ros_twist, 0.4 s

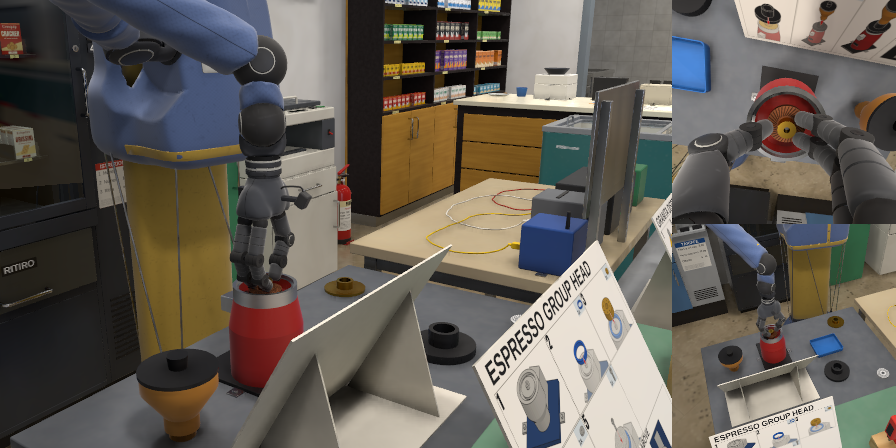R 727 -364 189, 0 0 -100, 29 -96 0, 27, tips 0 -26 176, 15 23 178, -15 23 178. Base. Camera 1568 -1038 588, -68 68 -28, 71 71 0

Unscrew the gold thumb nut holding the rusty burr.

twist: {linear: {x: 0.004, y: -0.002, z: -0.001}, angular: {x: 0.01, y: 0.00, z: -1.78}}
gripper: {position: 0.033}
thumb: {thumb_x: 0.000, thumb_y: 0.004, thumb_z: -0.001}
index: {index_x: 0.000, index_y: -0.003, index_z: -0.001}
middle: {middle_x: 0.000, middle_y: 0.001, middle_z: 0.000}
cmd_vel: {linear: {x: 0.000, y: 0.000}, angular: {z: 0.000}}
